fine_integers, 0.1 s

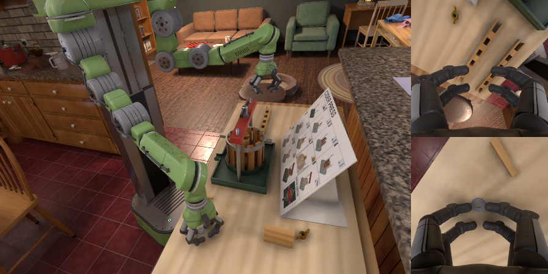R 640 -276 13, 4 -2 -100, 34 94 0, 20, tips 18 -19 131, 18 17 131, -18 13 130, -18 -13 130. L 483 377 192, 0 0 -100, -60 -80 0, 34, tips 18 25 131, 18 -25 130, -18 -25 131, -18 25 131. Base. Camera 956 -526 668, -58 58 -58, 75 65 -11
64037,-27572,1287,5289,30555,-131,2019,1842,-1949,13130,1842,1670,13142,-1842,1312,13003,-1842,-1277,13003,48272,37711,19243,29811,-9838,-4,3435,1828,2547,13089,1842,-2488,13036,-1842,-2488,13059,-1842,2479,13076,0,0,0

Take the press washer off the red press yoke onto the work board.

64037,-27611,3790,5286,30538,-132,2855,1842,-2449,13130,1842,2170,13142,-1842,2112,13003,-1842,-2077,13003,48239,37705,19264,29815,-9839,-5,3432,1829,2567,13111,1842,-2497,13027,-1842,-2442,13077,-1842,2461,13099,17,0,-3
